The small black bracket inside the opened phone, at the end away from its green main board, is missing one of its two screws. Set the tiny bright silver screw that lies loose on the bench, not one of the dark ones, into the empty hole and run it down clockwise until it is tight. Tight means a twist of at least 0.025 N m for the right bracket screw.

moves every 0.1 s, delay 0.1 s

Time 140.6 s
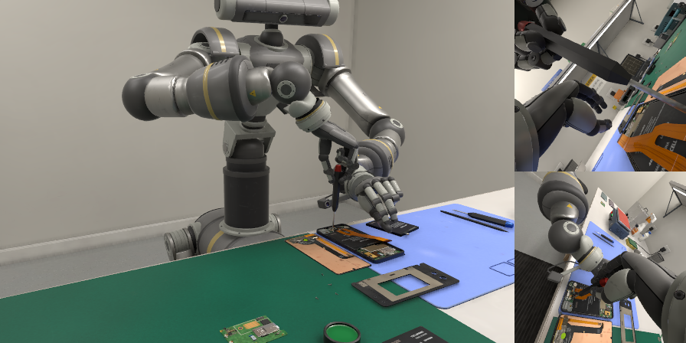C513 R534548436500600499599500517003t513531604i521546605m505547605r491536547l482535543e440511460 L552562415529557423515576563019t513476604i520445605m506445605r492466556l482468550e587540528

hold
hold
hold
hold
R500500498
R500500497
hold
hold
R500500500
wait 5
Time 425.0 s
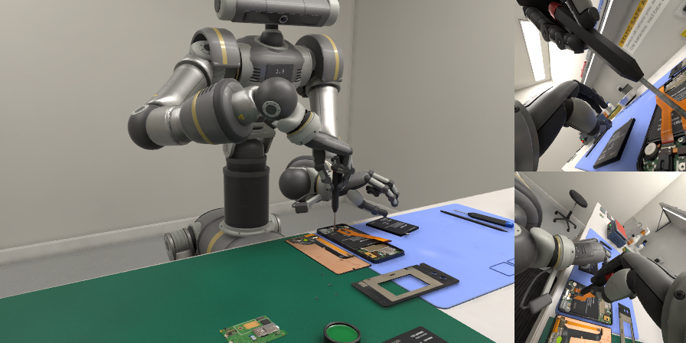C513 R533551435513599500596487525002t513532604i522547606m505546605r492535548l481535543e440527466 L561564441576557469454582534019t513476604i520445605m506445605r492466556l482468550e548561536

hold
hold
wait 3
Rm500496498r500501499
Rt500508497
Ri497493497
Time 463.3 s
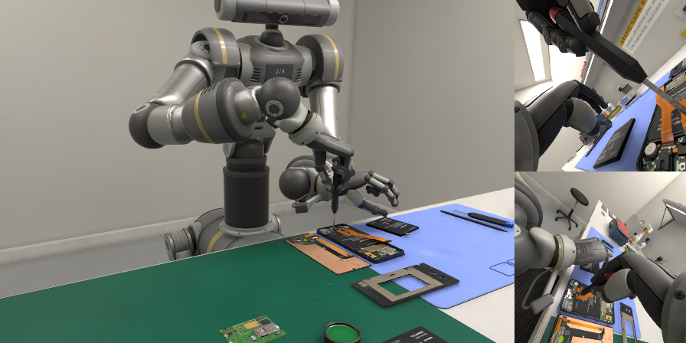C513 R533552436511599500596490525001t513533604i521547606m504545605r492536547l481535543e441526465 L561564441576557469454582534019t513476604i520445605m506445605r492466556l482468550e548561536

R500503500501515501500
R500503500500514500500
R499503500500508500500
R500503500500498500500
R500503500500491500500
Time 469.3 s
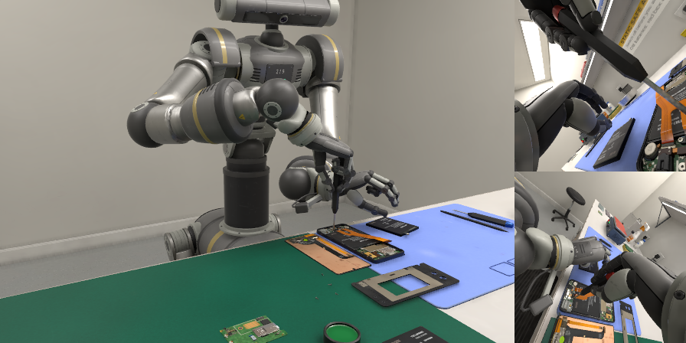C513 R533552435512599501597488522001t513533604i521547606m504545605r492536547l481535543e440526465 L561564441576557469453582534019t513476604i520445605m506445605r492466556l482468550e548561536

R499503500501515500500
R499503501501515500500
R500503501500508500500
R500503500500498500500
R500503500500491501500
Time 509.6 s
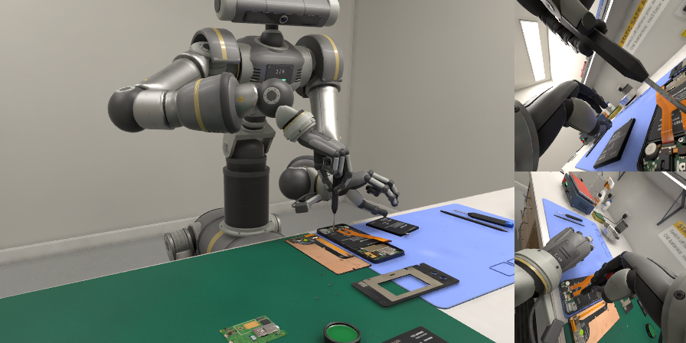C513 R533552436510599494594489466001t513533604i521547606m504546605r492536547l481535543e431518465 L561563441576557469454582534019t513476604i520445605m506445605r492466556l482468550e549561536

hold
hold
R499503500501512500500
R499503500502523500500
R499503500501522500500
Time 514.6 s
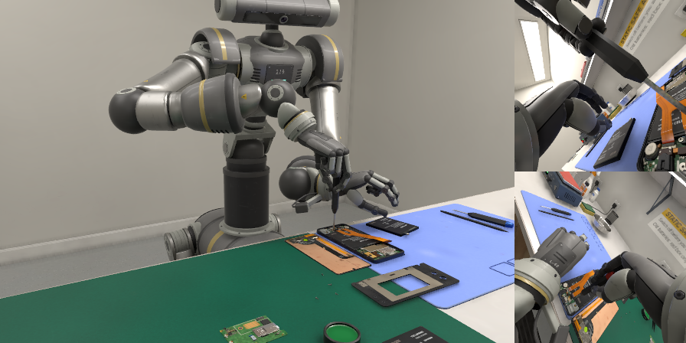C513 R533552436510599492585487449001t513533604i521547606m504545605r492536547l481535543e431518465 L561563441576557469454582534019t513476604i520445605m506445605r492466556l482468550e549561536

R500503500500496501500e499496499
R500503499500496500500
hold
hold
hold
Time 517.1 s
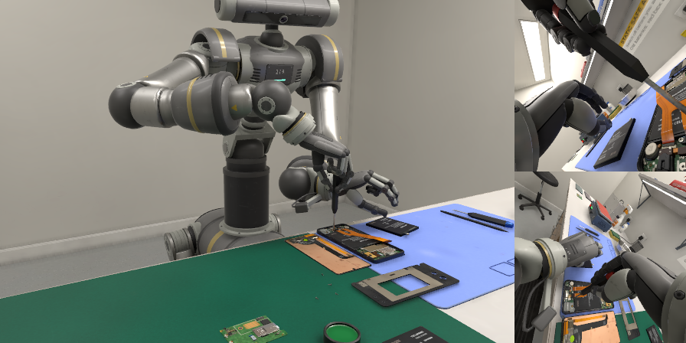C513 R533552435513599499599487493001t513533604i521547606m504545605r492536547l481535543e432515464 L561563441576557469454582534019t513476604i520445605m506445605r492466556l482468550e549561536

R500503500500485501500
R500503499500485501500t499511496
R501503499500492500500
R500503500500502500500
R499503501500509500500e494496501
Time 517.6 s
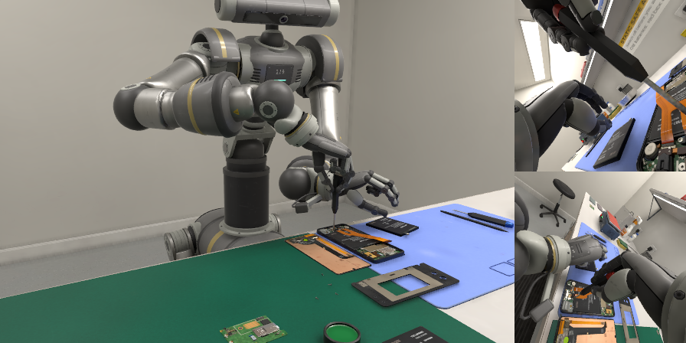C513 R533552435513599500599487510001t513533604i521547606m504545605r492536547l481535543e434516463 L561563441576557469454582534019t513476604i520445605m506445605r492466556l482468550e549561536

hold
hold
R501503500501501500500
hold
R500503500
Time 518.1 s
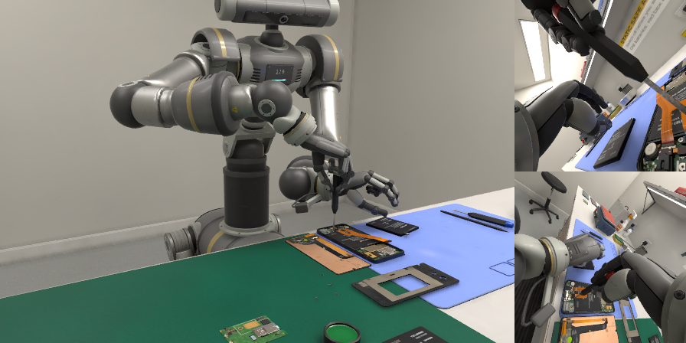C513 R533552435514599500599486501001t512533604i521547606m504546605r492536547l481535543e432515464 L561563441576557469454582534019t513476604i520445605m506445605r492466556l482468550e549561536

Rt502511496
R500503500500499501500
R500503500499492501500
R500503500499487501500
R500503500500494501500
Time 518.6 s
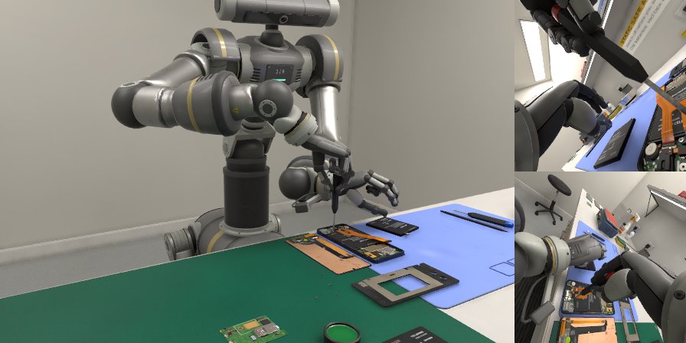C513 R533552435513599500599487509001t513533604i521547606m504545605r492536547l481535543e433515463 L561563441576557469454582534019t513476604i520445605m506445605r492466556l482468550e549561536

R500503500500505500500
R500503500500509500500
hold
R500503499500492501500
R499503499500480501500
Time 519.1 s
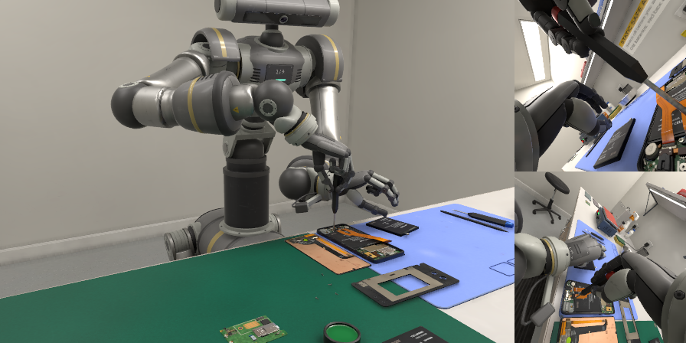C513 R533552435513599499599487506001t513533604i521547606m504545605r492536547l481535543e433515463 L561563441576557469453582534019t513476604i520445605m506445605r492466556l482468550e549561536

R500503499500481500500t500511496
R500503500500489500500
R500503500500502500500
R500503500500511500500
R499503500500510500500e493496502
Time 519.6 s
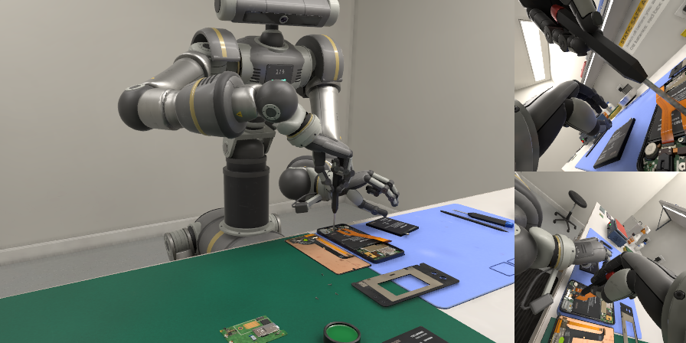C513 R533552435513599501597487521001t513533604i521547606m504545605r492536547l481535543e437516462 L561563441576557469453582534019t513476604i520445605m506445605r492466556l482468550e549561536

hold
hold
hold
hold
hold
R501503500500498501500
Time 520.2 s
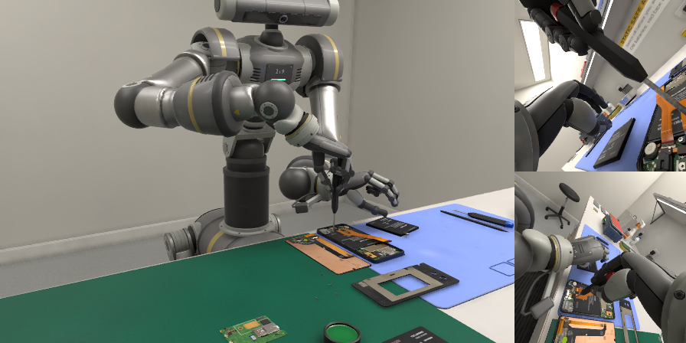C513 R533552435513599501598487515001t513533604i521547606m504545605r492536547l481535543e435515463 L561564441576557469453582534019t513476604i520445605m506445605r492466556l482468550e549561536

R501503500500496502500t499511496
R500502500500501502500
R500503500500507501500
R499503500500509500500
R500503500500506500500
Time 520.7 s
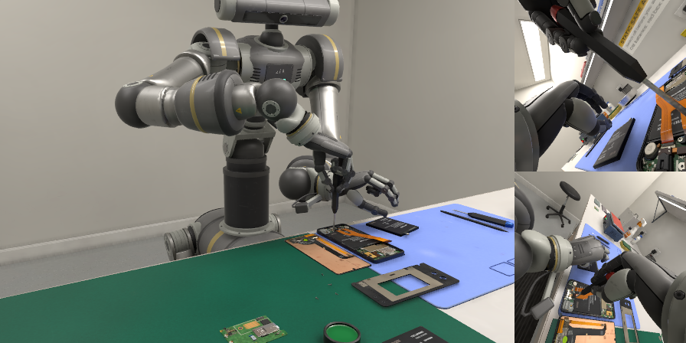C513 R533552435512599500598489513001t513533604i521547606m504545605r492536547l481535543e435515463 L561564441576557469454582534019t513476604i520445605m506445605r492466556l482468550e549561536

R500503499500492500500
R500503499500480501500t502511496
R501503499500480501500
R500502500500489500500
R499503500500502500500
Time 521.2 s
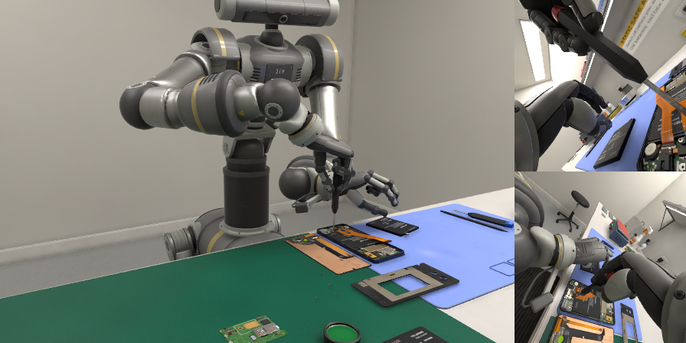C513 R533552435511599502595489528001t513533604i521547606m504545605r492536547l481535543e439516462 L561563441576557469453582534019t513476604i520445605m506445605r492466556l482468550e549561536

R499503500500512500500
R499503500500510501500
R500503500
R500503499500501500500
hold
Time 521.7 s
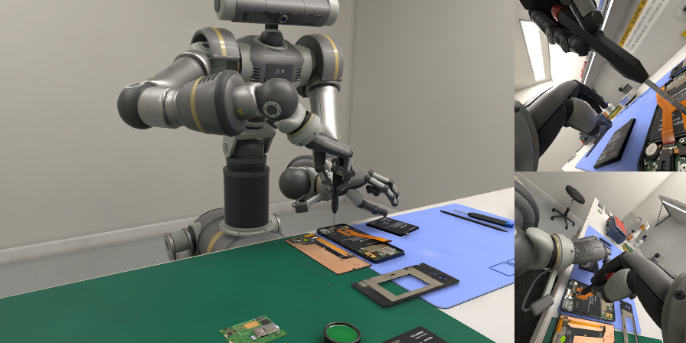C513 R533552435511599501597489520001t513533604i521547606m504545605r492536547l481535543e437516462 L561563441576557469454582534019t513476604i520445605m506445605r492466556l482468550e549561536

hold
hold
R500503500500495500500
R499503500500491500500e505499498
R500503499500497500500
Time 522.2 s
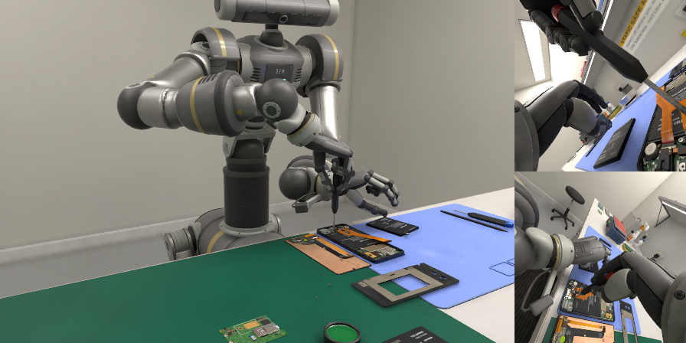C513 R533552435512599501597488520001t513533604i521547606m504545605r492536547l481535543e437516462 L561563441576557469454582534019t513476604i520445605m506445605r492466556l482468550e549561536

R500503500500504500500
R499503500500507500500
R499503500500505500500
R500503499500494500500
R500503499500482500500
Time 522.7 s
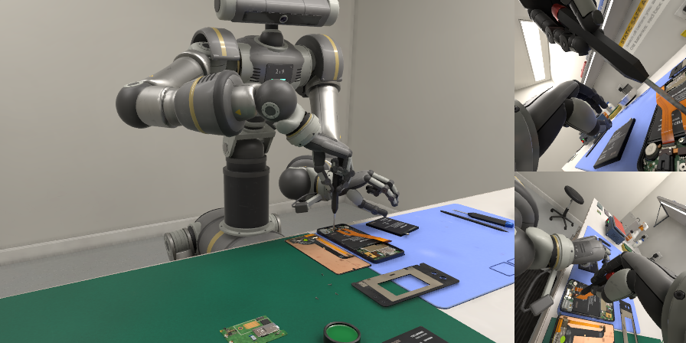C513 R533552435512599500597488520001t513533604i521547606m504545605r492536547l481535543e436515463 L561563441576557469454582534019t513476604i520445605m506445605r492466556l482468550e549561536

R501503499500483501500
R501503500500490501500
R500502500500502500500
R499503500500510500500
R499503500500509500500
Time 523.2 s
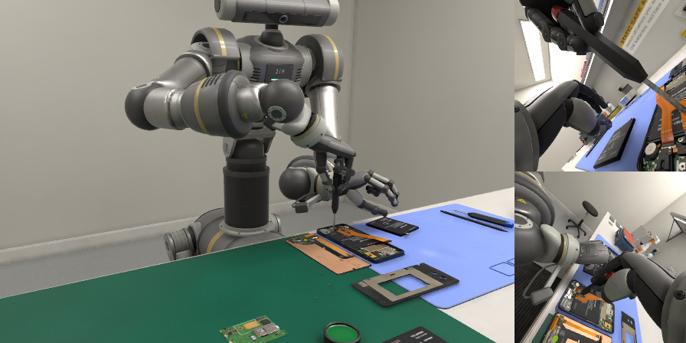C513 R533552435512599503593488536001t513533604i521547606m504545605r492536547l481535543e440516461 L561564441576557469453582534019t513476604i520445605m506445605r492466556l482468550e549561536

hold
hold
hold
R499503500501502501500
R499503500501505501500
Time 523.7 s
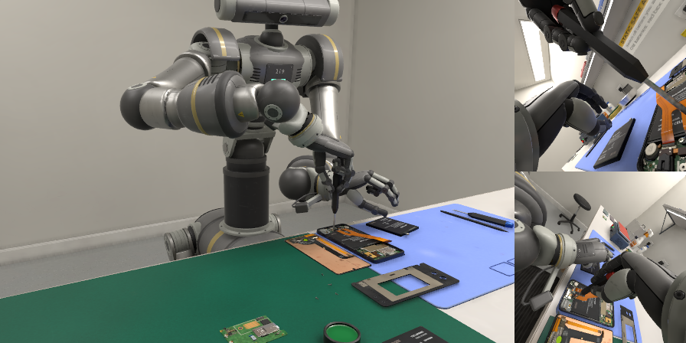C513 R533552435513599502595488529001t513533604i521547606m504545605r492536547l481535543e438516462 L561563441576557469453582534019t513476604i520445605m506445605r492466556l482468550e549561536

R499503500501507500500
R499503500500508500500
R500503500500507500500e494496500
R500503500500504500500
R500503499500495501500
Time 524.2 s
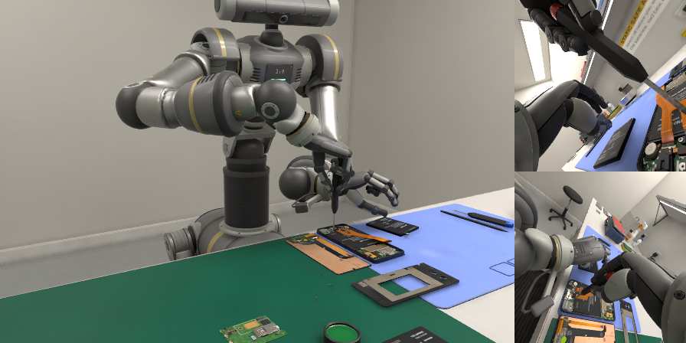C513 R533552435513599501598487517001t513533604i521547606m504545605r492536547l481535543e435515463 L561563441576557469453582534019t513476604i520445605m506445605r492466556l482468550e549561536

R500503499500485501500
R500503499500485500500
R500503500500492500500t500512496
R499503500500502501500
R500503500500508500500
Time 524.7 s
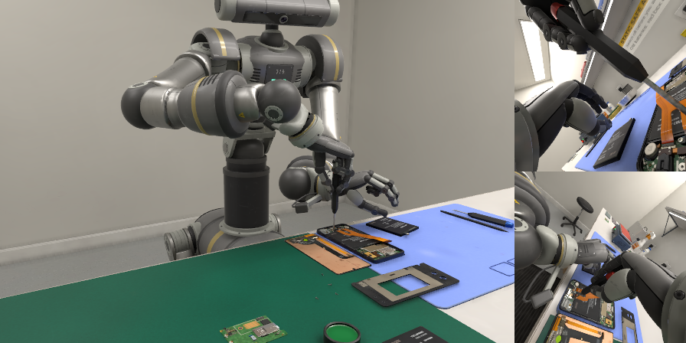C513 R533552435512599503594488532001t514533604i521547606m504545605r492536547l481535543e439515461 L561563441576557469454582534019t513476604i520445605m506445605r492466556l482468550e549561536

R499503500500507500500
hold
hold
hold
R500503499501499501500
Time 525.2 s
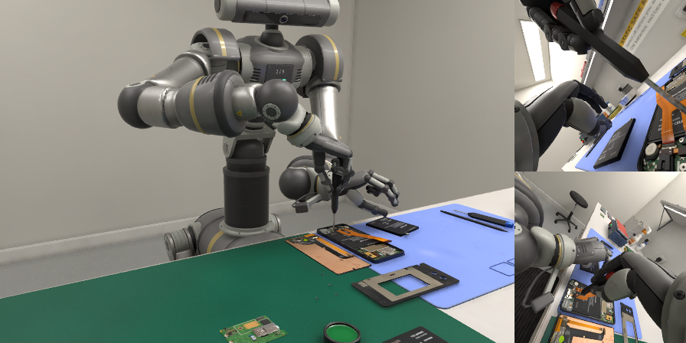C513 R533552435512599502596488525001t513533604i521547606m504545605r492536547l481535543e437515462 L561563441576557469453582534019t513476604i520445605m506445605r492466556l482468550e549561536

R501503499501498501500
R501503499501501501500
R500503500500506500500
R499503500500507500500
R499503500500504500500
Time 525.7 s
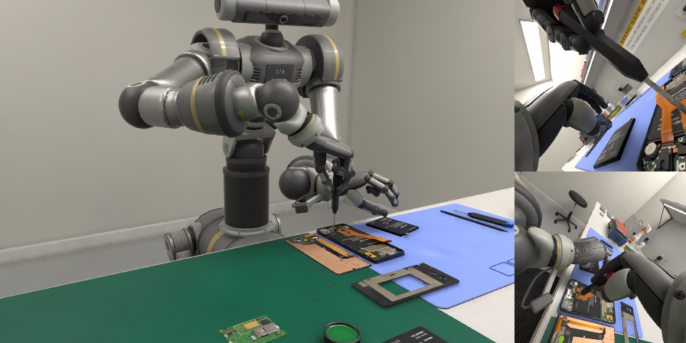C513 R533552435512599503597488522001t513533604i521547606m504545605r492536547l481535543e437515462 L561564441576557469453582534019t513476604i520445605m506445605r492466556l482468550e549561536

R500503499500494501500
R500503499500485501500
R501503499500486500500
R500503500500492500500
R499503501500501500500
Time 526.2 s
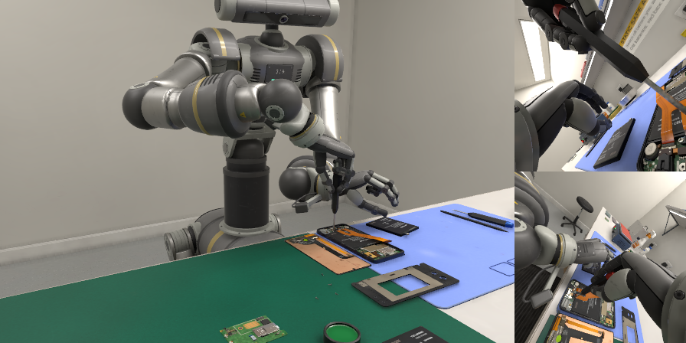C513 R533552435511599504594488533001t513533604i521548606m504545605r492536547l481535543e440516461 L561564441576557469453582534019t513476604i520445605m506445605r492466556l482468550e549561536

R500503500500508500500
R500503500500508501500
hold
hold
R499504500
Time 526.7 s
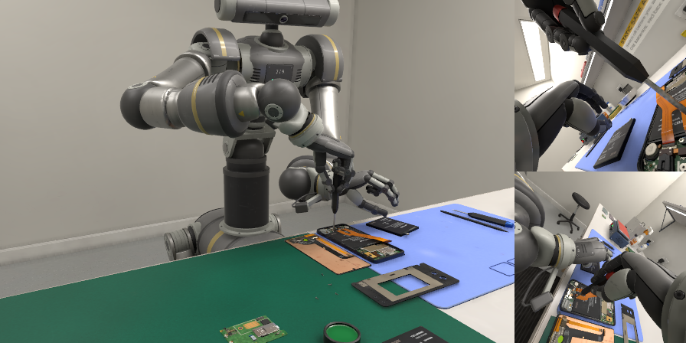C513 R533552435511599503596488526001t513533604i521547606m504545605r492536547l481535543e438516462 L561563441576557469453582534019t513476604i520445605m506445605r492466556l482468550e549561536

R499505500
R500506500
R500507500
hold
R499507500
hold
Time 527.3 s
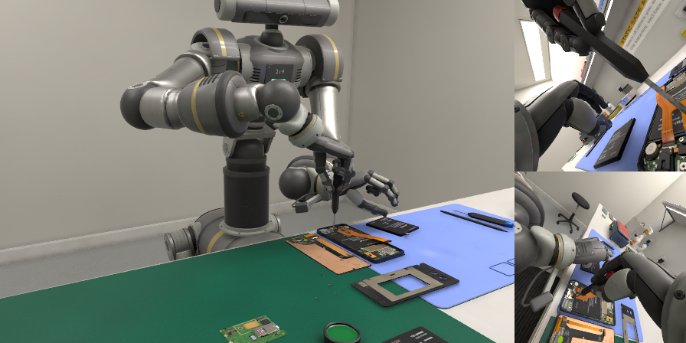C513 R533552435512599503596488526001t513533604i521547606m504545605r492536547l481535543e438516462 L561563441576557469454582534019t513476604i520445605m506445605r492466556l482468550e549561536

hold
R499507500500502501500e497498500
R499507500500504500500
R499507500501505500500
R499507500501506501500
R499507500500506501500
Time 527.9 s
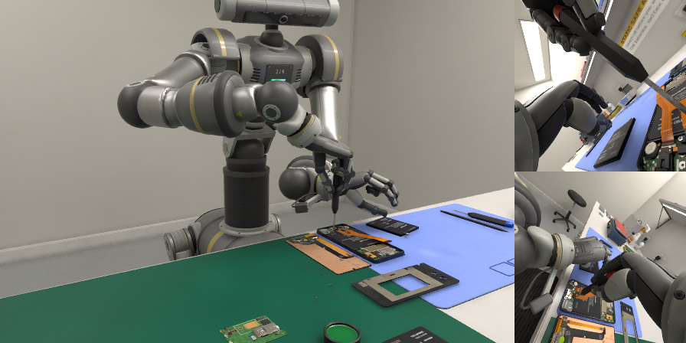C513 R533552435512599502597487523001t513533604i521547606m504545605r492536547l481535543e437515462 L561564441576557469453582534019t513476604i520445605m506445605r492466556l482468550e549561536

R499506500500505501500
hold
hold
hold
hold
